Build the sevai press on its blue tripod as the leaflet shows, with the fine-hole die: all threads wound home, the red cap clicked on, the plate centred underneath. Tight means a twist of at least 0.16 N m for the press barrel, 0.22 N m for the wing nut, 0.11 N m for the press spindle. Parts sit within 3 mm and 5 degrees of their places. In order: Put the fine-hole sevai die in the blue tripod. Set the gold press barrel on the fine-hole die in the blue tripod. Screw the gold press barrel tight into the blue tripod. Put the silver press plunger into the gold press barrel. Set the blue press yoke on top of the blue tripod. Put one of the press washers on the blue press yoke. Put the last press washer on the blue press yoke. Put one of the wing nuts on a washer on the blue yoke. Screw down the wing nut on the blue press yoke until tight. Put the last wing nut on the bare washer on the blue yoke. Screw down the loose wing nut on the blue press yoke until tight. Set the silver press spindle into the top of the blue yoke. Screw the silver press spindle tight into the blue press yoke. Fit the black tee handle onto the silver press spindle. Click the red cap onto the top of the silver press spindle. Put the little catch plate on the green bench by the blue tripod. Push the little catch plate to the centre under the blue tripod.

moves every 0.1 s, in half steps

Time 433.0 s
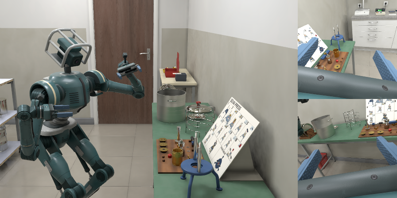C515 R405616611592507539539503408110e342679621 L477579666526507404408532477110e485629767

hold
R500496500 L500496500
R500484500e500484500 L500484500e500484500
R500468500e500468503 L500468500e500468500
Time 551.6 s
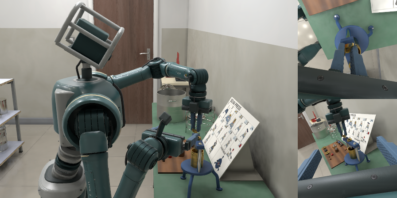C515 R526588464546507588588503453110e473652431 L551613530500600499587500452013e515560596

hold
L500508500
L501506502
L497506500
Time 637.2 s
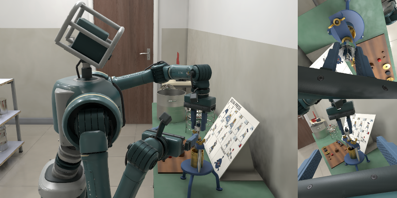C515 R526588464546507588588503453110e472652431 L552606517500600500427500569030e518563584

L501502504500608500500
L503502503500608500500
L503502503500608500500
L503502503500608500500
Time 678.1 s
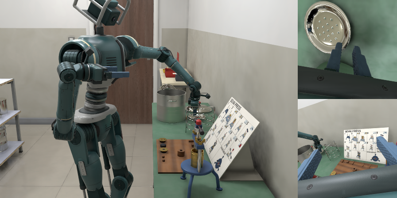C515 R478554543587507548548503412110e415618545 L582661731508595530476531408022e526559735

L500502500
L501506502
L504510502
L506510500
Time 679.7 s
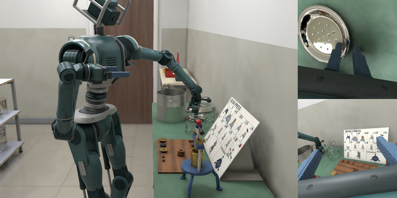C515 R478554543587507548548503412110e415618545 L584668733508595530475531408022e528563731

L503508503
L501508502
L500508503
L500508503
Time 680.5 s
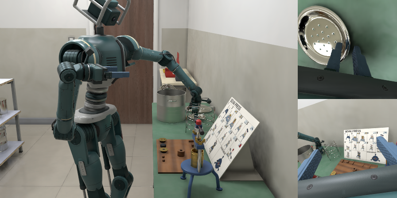C515 R478554543587507548548503412110e415618545 L585670733508595530475531408022e529564730

hold
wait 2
L501500502
L501500504
L501502504
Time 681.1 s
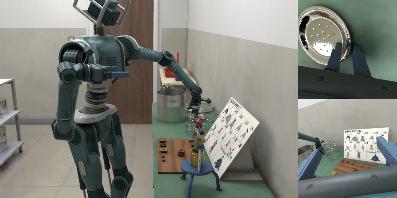C515 R478554543587507548548503412110e415618545 L585670734508595530475531408022e529564730

L501504507
hold
L502504506502500499493
L501504504
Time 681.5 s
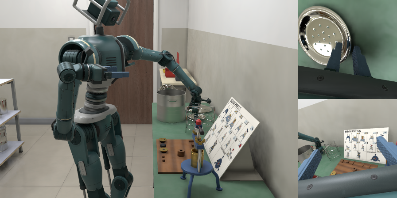C515 R478554542587507548548503412110e415618545 L585670734508595530475531408017e529564730

L501504504500500500493
L500502500500500500494
hold
L500502500500500500495
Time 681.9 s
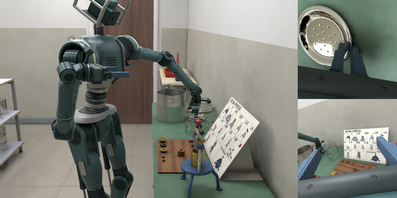C515 R478554543587507548548503412110e415618545 L585670735508595530476531408012e529565730

hold
L500502500500500500495
hold
hold
L500480500
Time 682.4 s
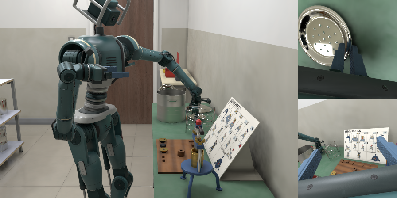C515 R478554543587507548548503412110e415618545 L585670735508595530475531408012e529565730

L500460500
L500444500
L500442500
L502440499498500501496
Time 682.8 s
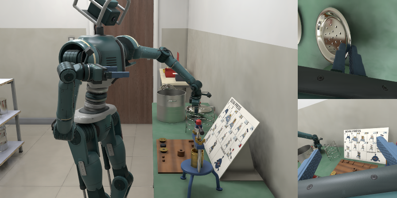C515 R478554543587507548548503412110e415618545 L585658735508595530475531408009e525559735

L502440499
L500432500
L498422501
L500410500
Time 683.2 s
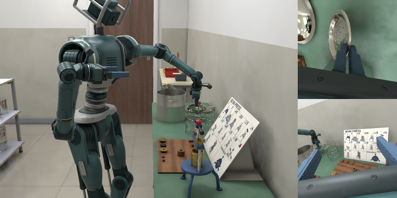C515 R478554543587507548548503412110e415618545 L585643735508595530475531408007e520554741

L500402500500500500497
L500398497
L498398494501502502500
L489402481500508503500
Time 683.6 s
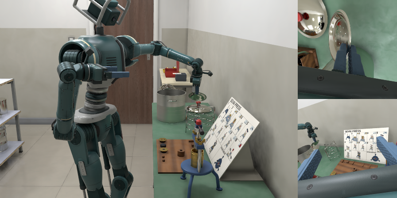C515 R478554543587507548548503412110e415618545 L585621734509595530474531409007e514550746

L480408464497516505500
L466416439495526507500
L457424419495536507500
L449434407492542506500
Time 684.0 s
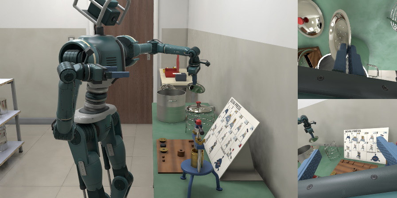C515 R478554543587507548548503412110e415618545 L577604720511596524454527415006e509548749

L447440401492544506500
L445442399494546508500
L444442398495546507500
L443446396494546505500
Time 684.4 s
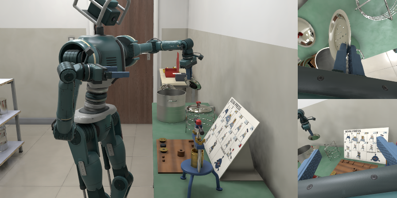C515 R478554543587507548548503412110e415618545 L565591699514598517428521434006e510547748

Re500500500 L442450395493546504500e528482481
L443454393494548502500
L442456392496548501500
L439464389496550501500
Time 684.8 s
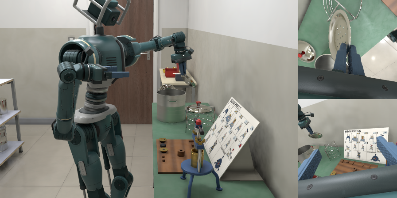C515 R478554543587507548548503412110e415618545 L553581677517598508410519462006e517543744

L441468388496550501500
L439474386494552500500e557464441
L438478385495552497500e558462432
L435486384496552495500e559460418
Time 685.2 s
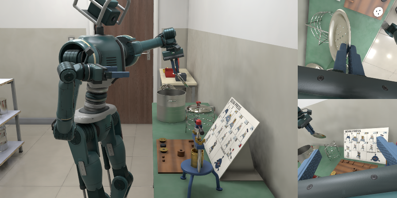C515 R478554543587507548548503412110e415618545 L540576654521598498402521497006e529536731

L435490384496550495500e558464405
L435494384496550495500e554466394
L435500384498552494500e547468386
L436514389498550491500e539476380
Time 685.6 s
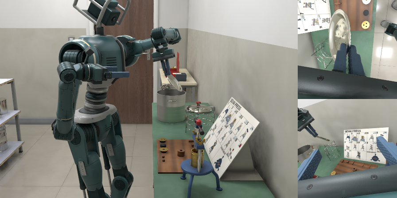C515 R478554543587507548548503412110e415618545 L527575631524597489409526533007e540528710

L443530396498546491500e531488382
L454552418498536494500
L468570441499526496500
L480582464499514498500
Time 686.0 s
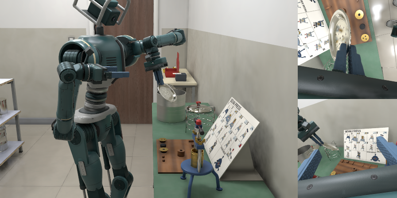C515 R478554543587507548548503412110e415618545 L518586616525595484421530553006e546529689

L490582482499508498500
L495568494
L496548498
L499526498
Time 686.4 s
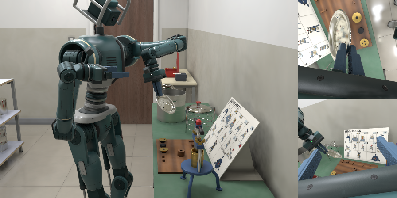C515 R478554543587507548548503412110e415618545 L517599614525595482422531554006e548537684

hold
hold
hold
B500499501
B501497502
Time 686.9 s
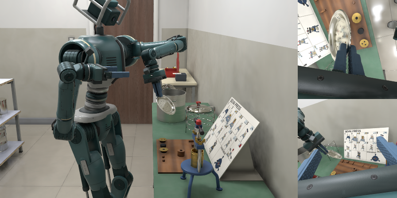C515 R478554543587507548548503412110e415618545 L517599614525595482422531554006e548538684

B502493504
B502488506
B503484509
B504481511
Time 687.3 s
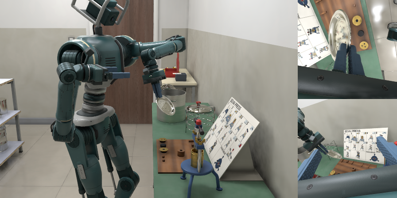C515 R479554538586507550550503413110e416618540 L517599611526595483421531552006e546538682

B505478513
B505475515
B506471517
B507469518
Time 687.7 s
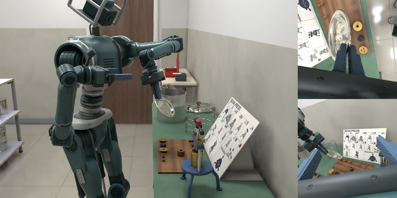C515 R481554529584507554554502416110e417618529 L515599603526595484418531549006e541538676

B507466519
L500500500 B508465520
B508463522
B509462522
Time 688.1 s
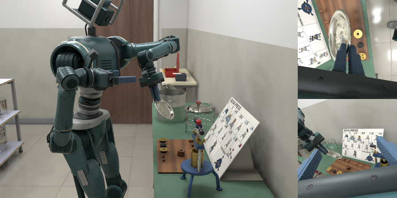C515 R484554517581507559559503419110e421618513 L514599593527595486415531544006e536538667

B509461523
B509460523
B508460523
B508461522
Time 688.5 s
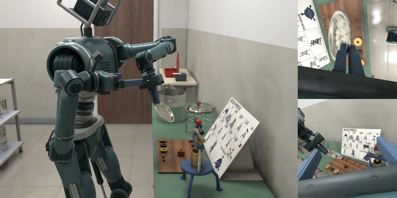C515 R489554503576507564564503423110e426618496 L513599581528595488413531538006e530538657

B509462522
B509463522
B508464521
B507466520
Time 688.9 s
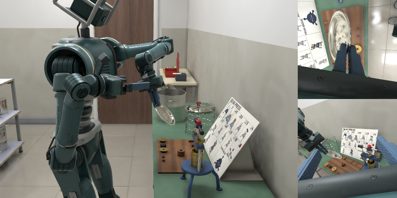C515 R494554491572507569569503428110e432618479 L514599571529595489411531532006e525538647

B507469518
B506471517
B505474515
B505477513
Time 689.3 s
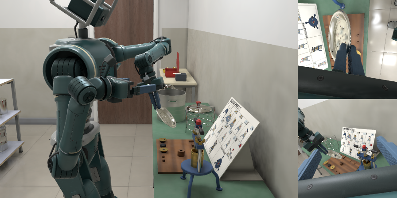C515 R498554482569507572572503431110e437618467 L514599563529595491409531528006e522538639

B504481511
B503484509
B502488507
B502492505
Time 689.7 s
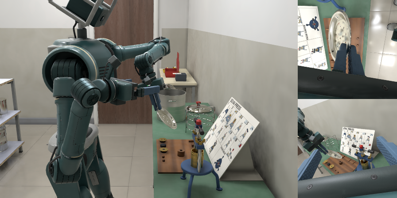C515 R501554478567507574574503433110e440618460 L514599558530595492408531526006e520538635

hold
hold
hold
hold
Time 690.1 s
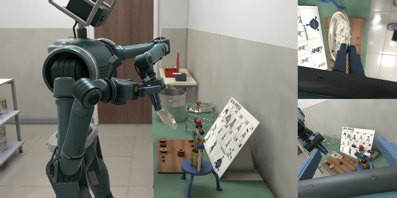C515 R501554478567507574574502433110e441618459 L514599558530595492408531525006e520538634

hold
hold
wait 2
R500508500e500508500 L500508500e500508500
R500522500e500522500 L500522500e500522500
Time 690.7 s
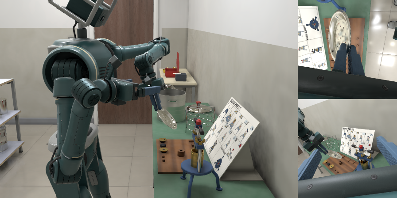C515 R501555478567507574574502433110e440618459 L514600558530595492408531525006e520538634

R500538500e498536501 L500538500e500538500
R500548500e497546505 L500548500e502546499
R500554500e495548510 L500554500e502550499
R500550500e498546507 L500548500e500546500
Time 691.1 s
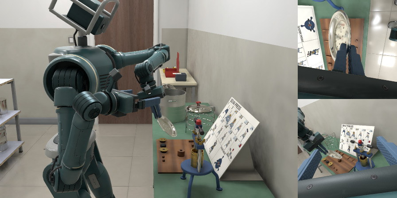C515 R501565478567507574574503433110e440627461 L514610558530595492408531525006e520547634

R500544500e500542500 L500542500e500542500
R500540500e502540496 L500540500e500540500
R500542500e500542497 L500542500e500542500
R500542500e500544500 L500542500e500544500
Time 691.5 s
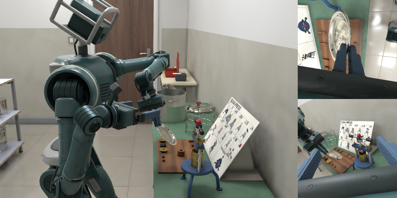C515 R501574478567507574574503433110e440637461 L514619558530595492408531525006e520556634

R500542500e502542499 L500542500e500542500
R500542500e502542499 L500542500e500542500
R500540500e502542496 L500540500e500542500
R500532500e505538488 L500530500e498536501
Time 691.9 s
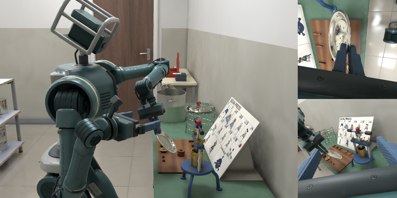C515 R501583478567507574574503433110e440646461 L514628558530595492408531525006e520566634

R500516500e505524488 L500516500e498522501
hold
hold
hold
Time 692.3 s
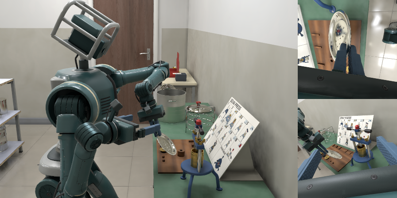C515 R501585478567507574574502433110e441648459 L514630558530595492408531525006e520568634

hold
L499502496
L495504478
L489506457
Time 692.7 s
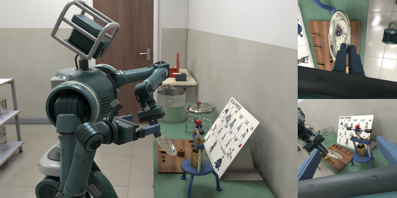C515 R501585478567507574574503433110e441648459 L514630557530595492408531525006e521568632

L483510428
L479512408
L477514396
L478518395500498500500
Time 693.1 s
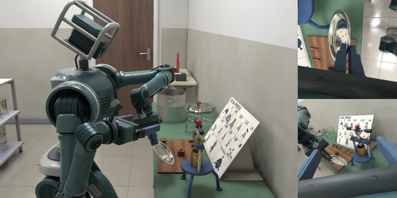C515 R501585478567507574574503433110e441648459 L510633539530595492408531525006e525570611

L489528410
L501538428
L519548452
L532556473
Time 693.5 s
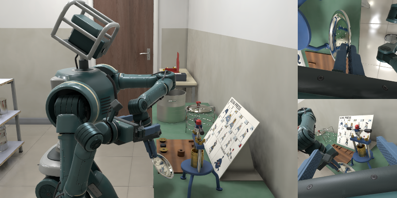C515 R501585478567507574574503433110e441648459 L510640523530595493408530525006e525575594

L536558487
L533556493
L527550495
L521544497
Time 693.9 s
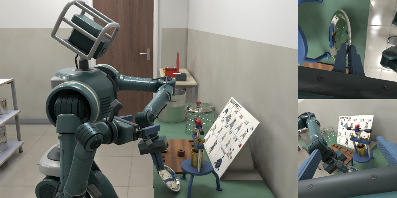C515 R501585478567507574574503433110e441648459 L517652521529595492408530525006e525582594

L517542501
L515546503
L514546501
L514544501
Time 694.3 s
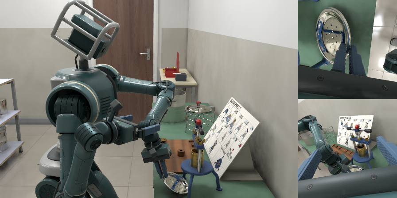C515 R501585478567507574574503433110e441648459 L520661520530595492408531525009e524587594

L511540501e497516497
L510536502
L507524502
hold
